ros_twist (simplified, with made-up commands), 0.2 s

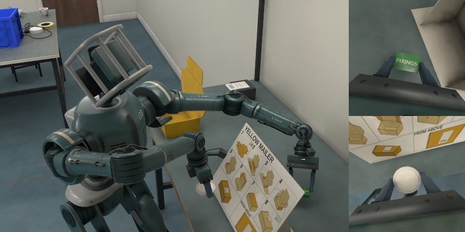R 370 98 141, 12 17 -98, 80 -59 -1, 69. L 610 373 63, 26 -55 -80, -91 -42 -1, 64. Base. Camera 1004 -824 1090, -55 67 -51, 79 61 -4

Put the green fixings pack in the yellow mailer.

right_twist: {linear: {x: 0.000, y: 0.000, z: 0.000}, angular: {x: 0.00, y: 0.00, z: 0.00}}
right_gripper: {position: 0.066}
left_twist: {linear: {x: -0.094, y: 0.007, z: 0.210}, angular: {x: 0.00, y: 0.00, z: 0.00}}
left_gripper: {position: 0.062}
cmd_vel: {linear: {x: 0.000, y: 0.000}, angular: {z: 0.00}}
